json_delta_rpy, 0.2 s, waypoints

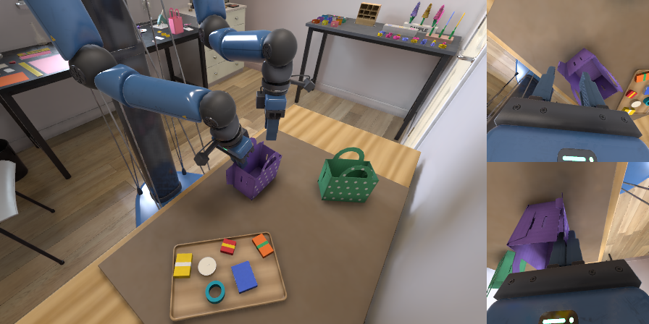R 468 -21 93, 0 34 -94, -100 1 0, 6. L 490 85 160, 1 0 -100, 63 -77 0, 46. Base. Camera 768 -385 552, -45 56 -69, 77 64 2

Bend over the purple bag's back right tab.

{"right": {"position": {"x": -0.8, "y": -0.2, "z": -7.3}, "rotation": {"roll": 0.0, "pitch": 0.1, "yaw": 0.0}}, "left": {"position": {"x": -9.6, "y": -7.0, "z": -5.3}, "rotation": {"roll": 0.0, "pitch": 0.0, "yaw": 1.5}, "grip": 0.61}, "base": {"forward": 0.1, "left": -0.1, "turn_left": 0.0}}
